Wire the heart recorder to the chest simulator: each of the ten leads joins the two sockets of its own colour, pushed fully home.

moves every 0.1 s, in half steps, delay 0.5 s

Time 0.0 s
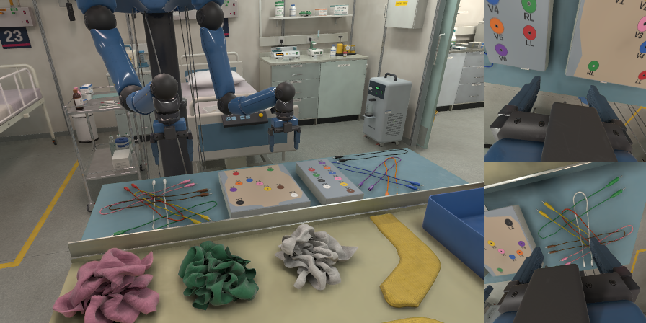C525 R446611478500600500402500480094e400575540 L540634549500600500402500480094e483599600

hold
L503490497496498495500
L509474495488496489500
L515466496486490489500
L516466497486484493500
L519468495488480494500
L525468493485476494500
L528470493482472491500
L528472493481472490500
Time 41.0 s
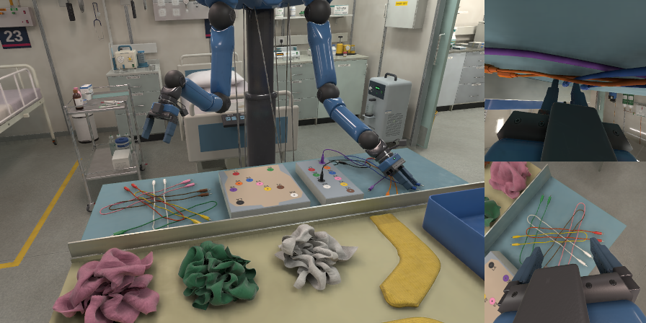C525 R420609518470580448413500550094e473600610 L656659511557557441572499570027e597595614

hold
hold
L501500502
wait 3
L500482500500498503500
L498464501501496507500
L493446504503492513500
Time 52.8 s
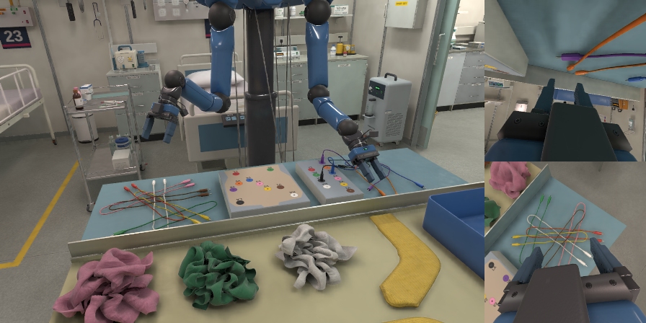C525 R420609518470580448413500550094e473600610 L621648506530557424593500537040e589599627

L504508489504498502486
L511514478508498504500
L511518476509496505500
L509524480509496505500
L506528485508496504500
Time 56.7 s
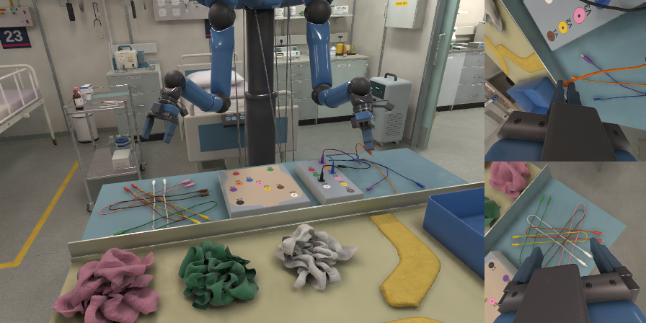C525 R420609518470580448413500550094e473600610 L611621513508586450545542579010e591596617

L455498542511482530500
L456508541513482528500
L458518537514484530500
L461530534514484530500
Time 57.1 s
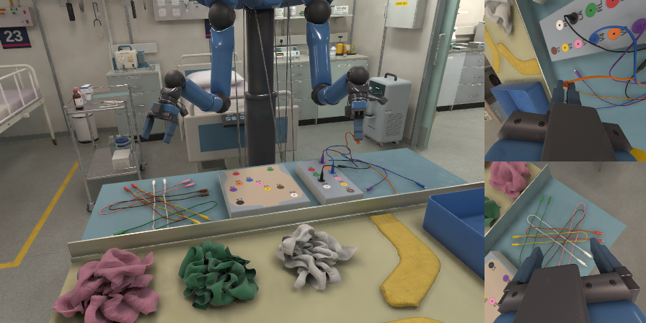C525 R420609518470580448413500550094e473600610 L604615521497589455525544586010e591597618

L469542528516486529500
L475548523517486527500
L481552515517486527500
L486554511518488529500
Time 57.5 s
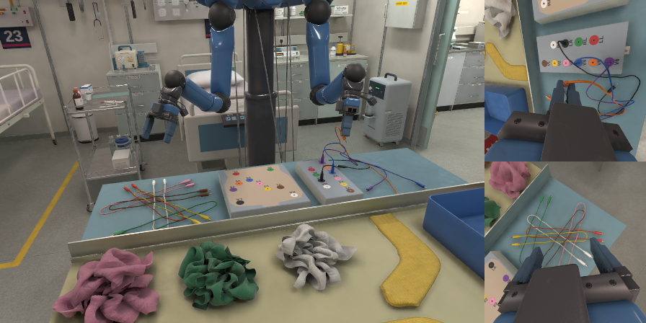C525 R420609518470580448413500550094e473600610 L593615531481591463500538592010e590598622

L491554508518488529500
L494552505519490526500
L495548504516492520500
L497538503511494514500
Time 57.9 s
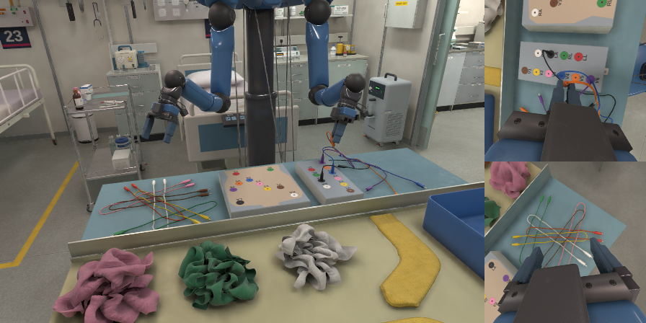C525 R420608518470580448413500550094e473600610 L586624537465589471482524595010e590599627

L498520501506498508500
hold
hold
L500500503
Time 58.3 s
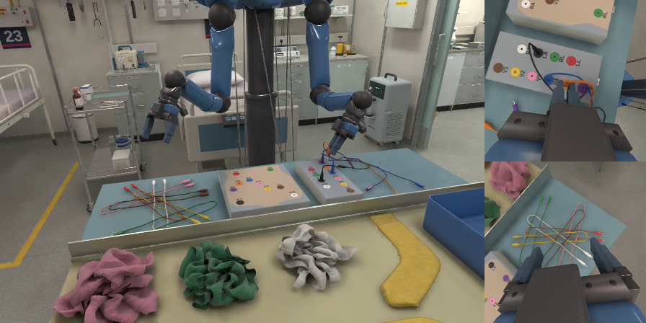C525 R420609518470580448413500550094e473600610 L584637538449583480471506596010e591599626

hold
L500504500
L500512500
L500516500
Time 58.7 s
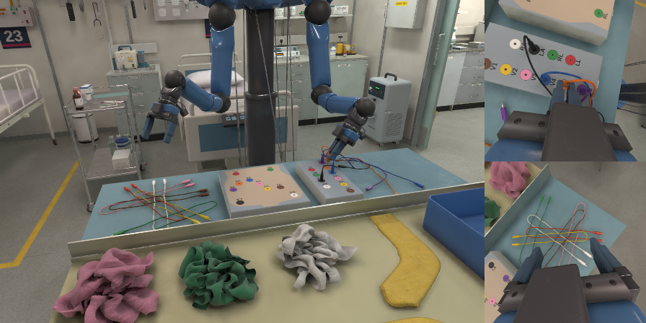C525 R420609518470580448413500550094e473600610 L584640538445582482470500595010e592598624

L498516501
L500514500
L500514500
L501510502502498499500
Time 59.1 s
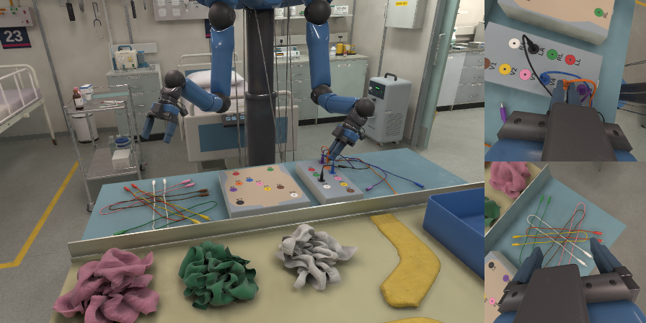C525 R420609518470580448413500550094e473600610 L584641538445582482470500595010e592598625

L501506502
hold
hold
hold
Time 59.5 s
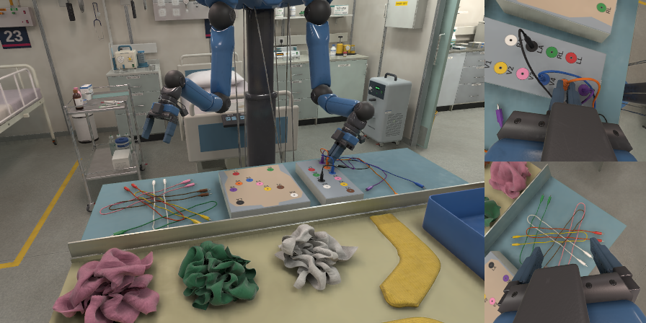C525 R420609518470580448413500550094e473600610 L583644538445582482470500595010e592599625

L500510503
L500516503500500497500
L501516504502500496500
L501518504
L501516504505502496500
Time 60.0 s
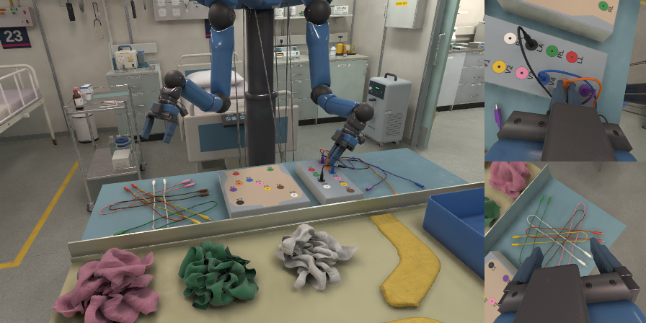C525 R420609518470580448413500550094e473600610 L583646538445582482469500595010e592599625

L501516504
hold
hold
L499520506505500496500
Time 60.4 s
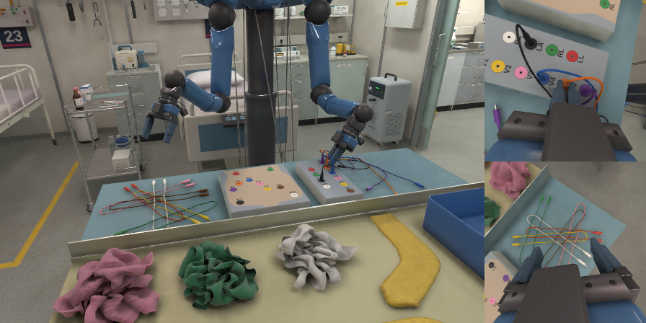C525 R420608518470580448413500550094e473600610 L583647538446582482469501595010e592599625

L499522506
hold
hold
L499516506505500496500
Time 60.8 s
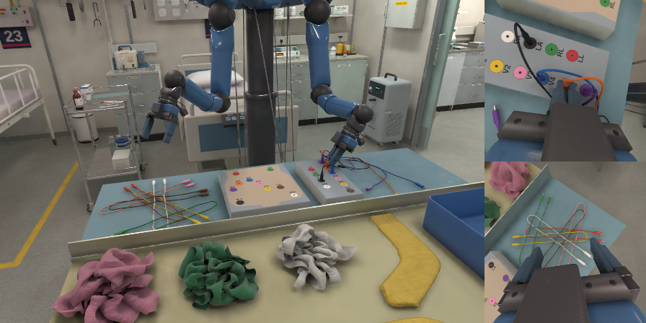C525 R420608519470580448413500550094e473600610 L583647538446582482470500595010e592598625

L501508504503500497500
L500502503502500499500
L500498503
L500498503500500500500
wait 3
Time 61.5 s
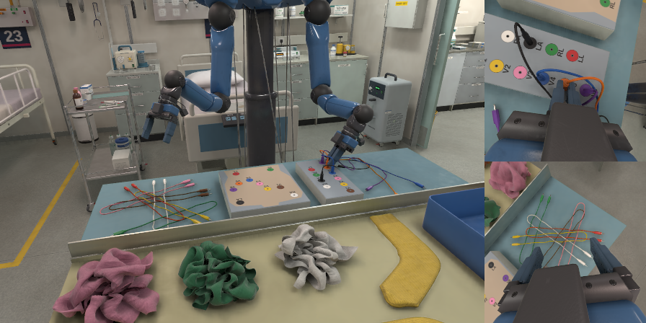C525 R420609518470580448413500550094e473600610 L583647538446582482469500595010e592599625

L501498502500500500511
L501500502
hold
L503500503
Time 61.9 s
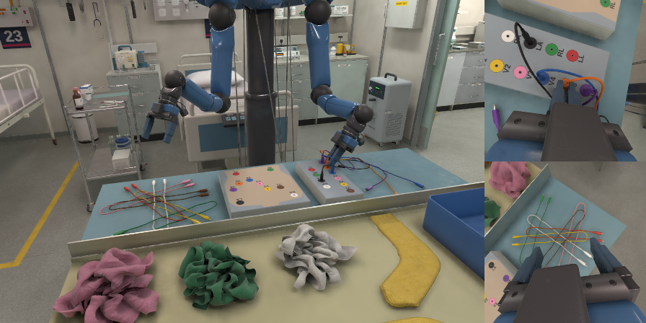C525 R420609518470580448413500550094e473600610 L583647538446582482469500595010e592599625

L512498506
L521492506
L517480505503498503500
L510466502505496506500
L506460501507492512500
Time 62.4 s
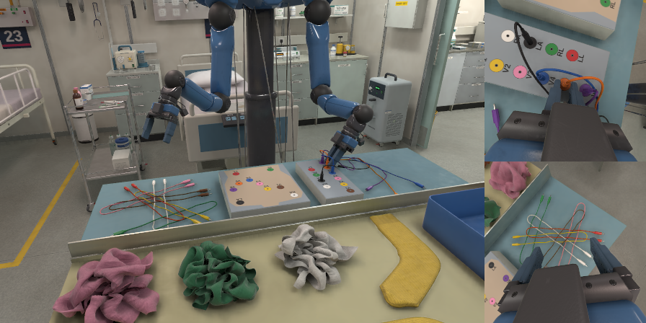C525 R420608518470580448413500550094e473600610 L584648538446582482469501595019e592599625

L504460499508486519519
L506462501511482522500
L506460501513480525500
L506458498514478530500
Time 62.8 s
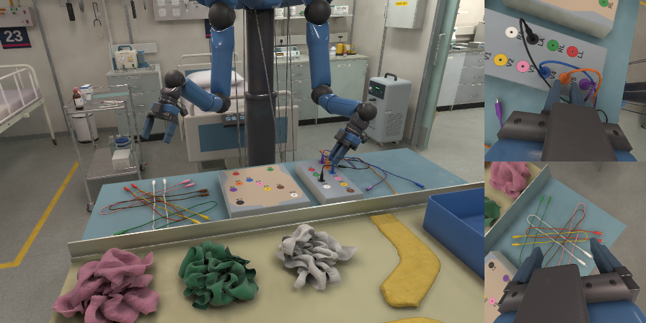C525 R420609518470580448413500550094e473600610 L587644540445581482468499595021e592599625

L507460496514478530500
L509460498513478528500
L512460498513478528500
L512462498513480528500
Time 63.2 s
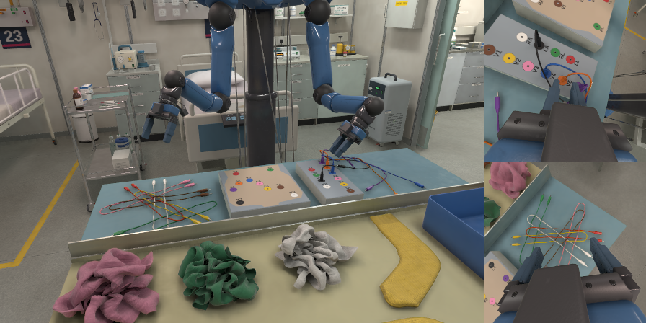C525 R420609518470580448413500550094e473600610 L588636540435574481458487590030e594598624

L512462496514480527500
L513462494514478527500
L516462495513478528500
L519462495513478528500
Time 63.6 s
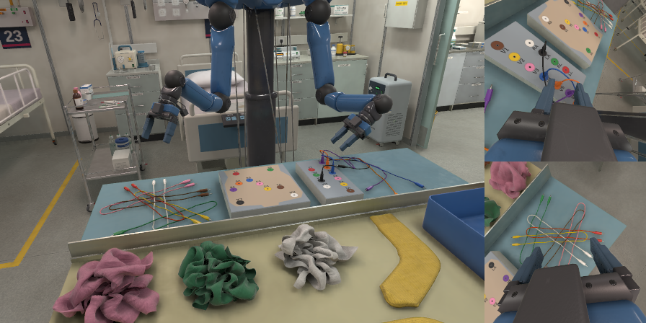C525 R420609518470580448413500550094e473600610 L590626539424560476449467579040e597598623

L519462495513478528500
L519464495513480528500
L522466492513480528500
L524466491513478528500
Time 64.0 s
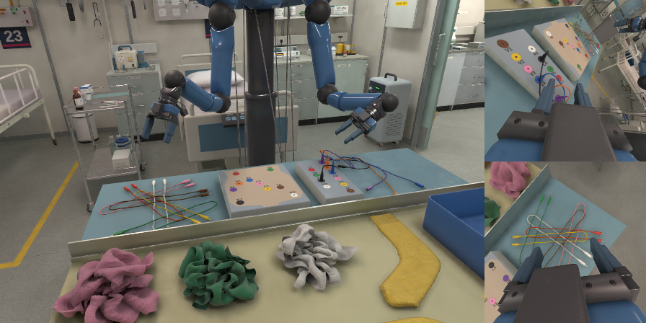C525 R420609518470580448413500550094e473600610 L593618538417546468446448566040e599597624

L525468493514478530500
L526470491513478528500
L529472492513478528500
L531474493513478528500
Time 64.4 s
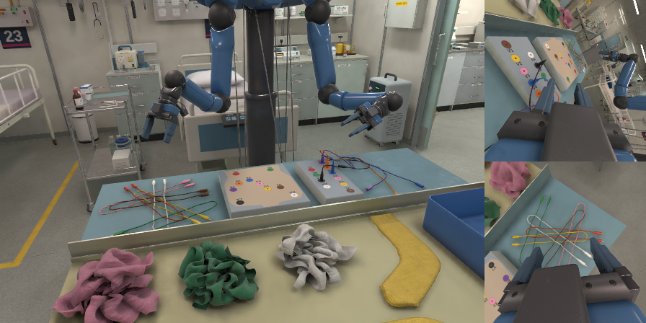C525 R420608518470580448413500550094e473600610 L597610537415531458450430551040e600598625

L534476491513478528500
L535478489513478528500
L535480489514478527500
L538486490514480527500
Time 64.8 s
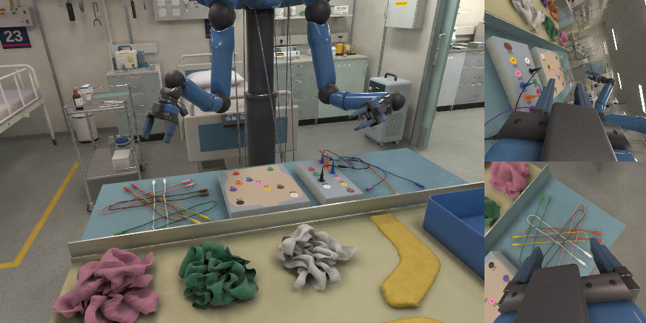C525 R420609518470580448413500550094e473600610 L603603535417519448458417537040e600598627

L541490490513480528500
L540496488513478528500
L538500490513478528500
L541504490513478528500
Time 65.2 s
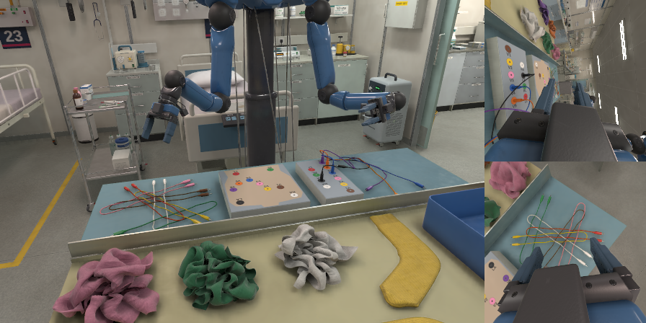C525 R420609518470580448413500550094e473600610 L611598533425507434474405520040e600598629

L541508490514478527500
L538512490514478527500
L538514490513478528500
L536518491513478528500
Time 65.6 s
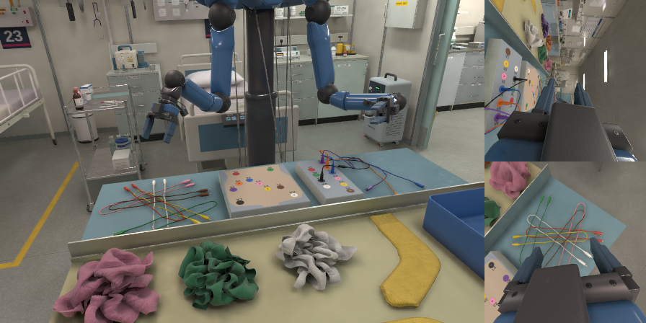C525 R420609518470580448413500550094e473600610 L619596530434500425491401508040e600599630

L535522492514478527500
L535524492514478527500
L532524492513478528500
L531526493513478528500
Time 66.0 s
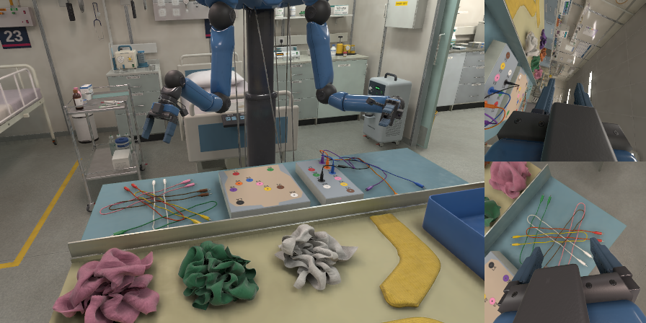C525 R420609518470580448413500550094e473600610 L628598528448495415512401498040e599599632

L531528493514478527500
L529530492514478527500
L526528494513478525500
L516516497507486515500
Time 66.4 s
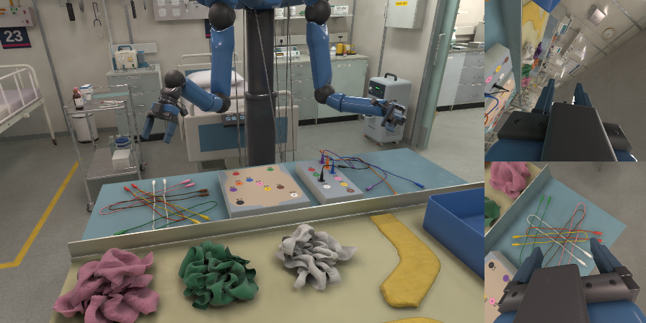C525 R420609518470580448413500550094e473600610 L636602526464495407534406492040e597600634

hold
hold
hold
L500500500
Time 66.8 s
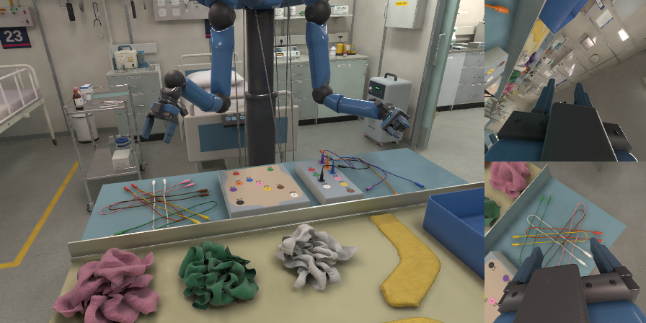C525 R420609518470580448413500550094e473600610 L643609524481499402555417490040e595600636

L507508499504496507500
L517522496510486518500
L522530495513480525500
L525534495513478528500
L525534495514478530500
L523534497516478529500
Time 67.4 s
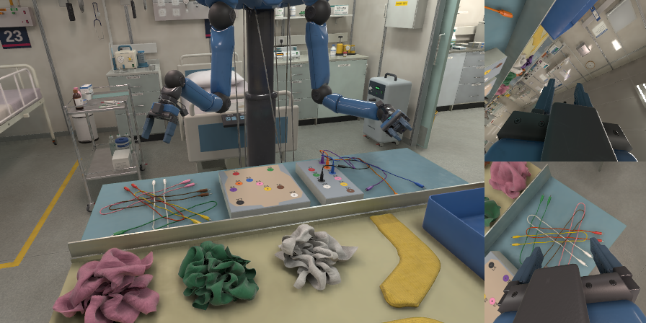C525 R420609518470580448413500550094e473600610 L645611524487501401561421491040e594600636

L523536497514478527500
L522536495514478527500
L520536496514478527500
L519538498513478528500
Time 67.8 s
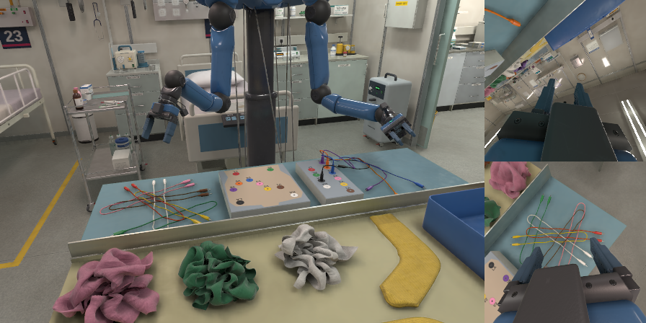C525 R420609518470580448413500550094e473600610 L649617523499509400575434494040e593600637

L519538498513478528500
L519538498514478527500
L516540497516478529500
L514540499514478530500
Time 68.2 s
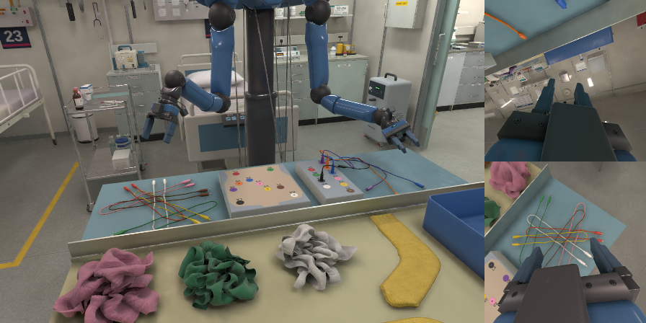C525 R420609518470580448413500550094e473600610 L654625522513521403588453501040e593600637

L514540499513478528500
L513540497513478528500
L510540497514480527500
L510538497513482523500
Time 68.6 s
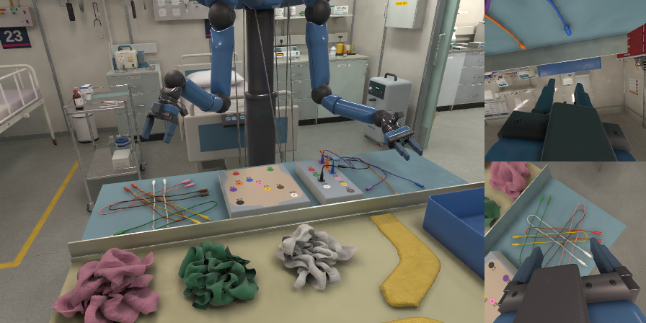C525 R420609518470580448413500550094e473600610 L659634521523534409595471513040e594600635

L506528498507488515500
L502514499502494506500
L500504500501498502500
hold
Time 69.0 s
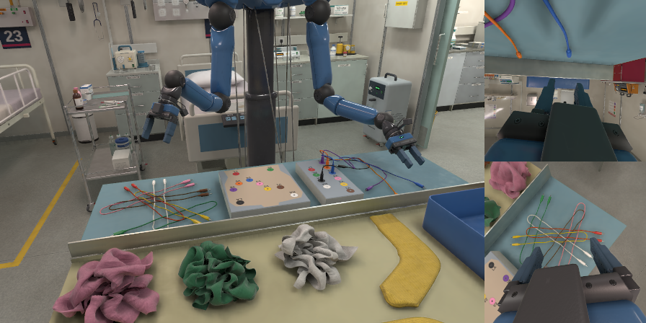C525 R420609518470580448413500550094e473600610 L662643521528549417596491527040e597599631

hold
hold
L504506489500498500487
L507514477
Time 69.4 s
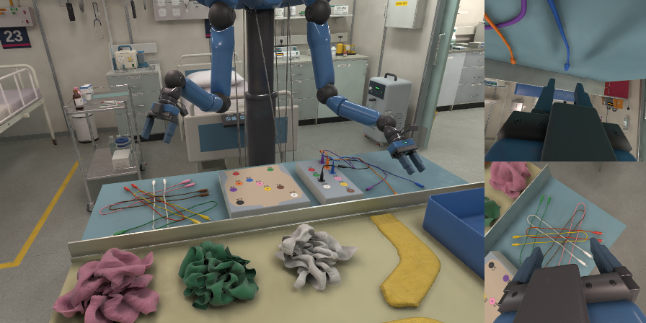C525 R420609518470580448413500550094e473600610 L663649520529557423594500535040e599598627

L508520475500498500500
L506526482500496500500
L504528489500496500500
L502528493500496500500
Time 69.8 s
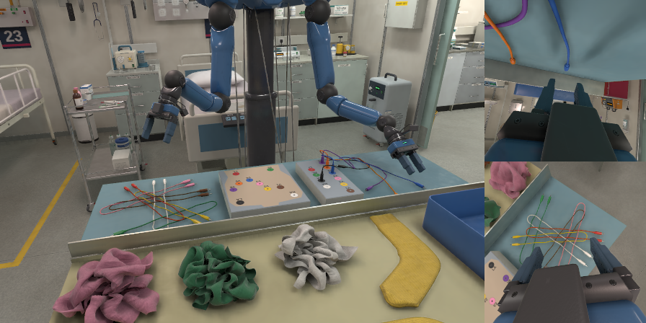C525 R420609518470580448413500550094e473600610 L663649520529557423594500535040e599598627

L502522499
L500514500
L500506500
L500502500
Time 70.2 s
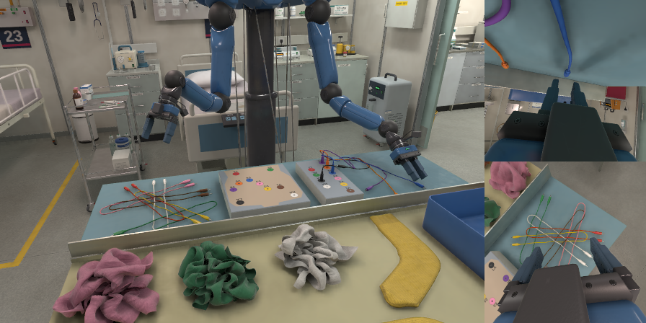C525 R420609518470580448413500550094e473600610 L665654515531557424593500538027e602597622

hold
L500500503500500500473
hold
hold
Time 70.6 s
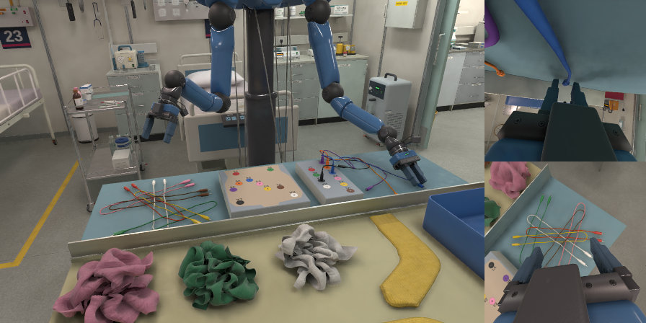C525 R420609518470580448413500550094e473600610 L665658514532557424592500539027e603595619

hold
hold
hold
hold
hold
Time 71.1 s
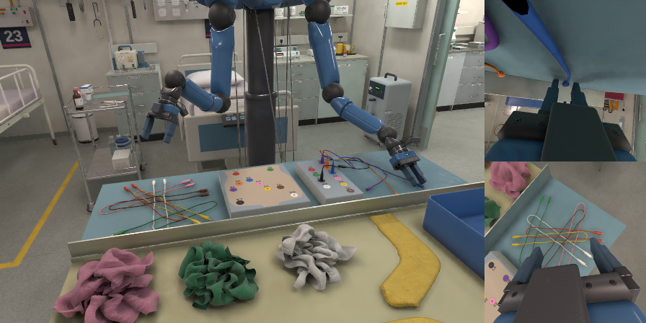C525 R420609518470580448413500550094e473600610 L665659514532557425592500539027e603596619

L497482500499502498500
L493464498499506496500
L484450500501510489500
L474442500500516482500
L466442499498522476500
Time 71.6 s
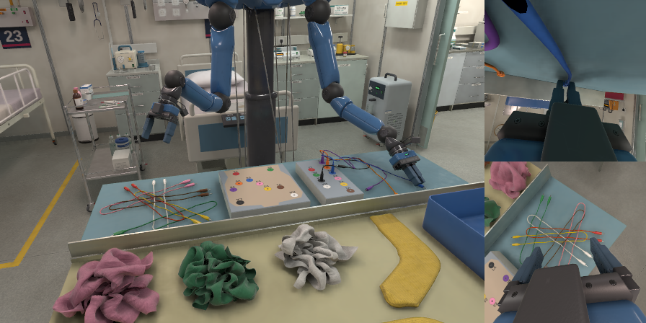C525 R420609518470580448413500550094e473600610 L665659514532557425592500539010e603596619

L459446497498524473500
L453450497498526473500
L450454499498526473500
L448458499498526473500
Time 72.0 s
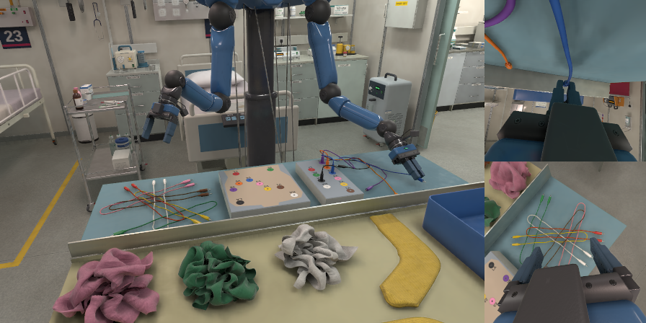C525 R420609518470580448413500550094e473600610 L662650514531556423594494534010e601597622

L445460499498526473500
L445462499498526473500
L442466498500526472500
L440468500501526473500
